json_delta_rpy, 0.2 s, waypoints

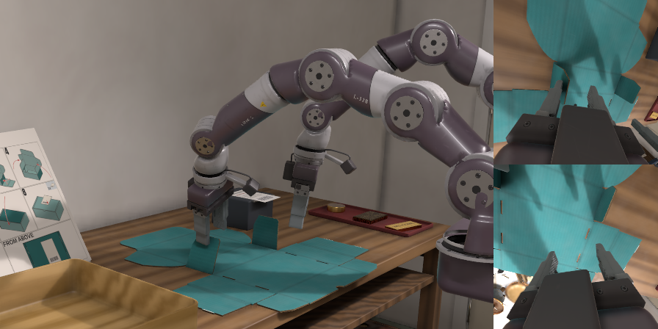R 503 -7 100, 12 1 -99, 43 -90 5, 76. L 614 154 80, 18 -33 -93, 0 -94 34, 50. Base. Camera -269 1376 503, 54 -82 -18, -83 -56 5

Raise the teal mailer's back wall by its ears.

{"right": {"position": {"x": -47.4, "y": 14.2, "z": -13.1}, "rotation": {"roll": -4.1, "pitch": 0.2, "yaw": 19.4}, "grip": 0.87}, "left": {"position": {"x": -13.0, "y": 14.1, "z": 19.5}, "rotation": {"roll": 7.5, "pitch": 0.3, "yaw": -1.0}, "grip": 0.77}}
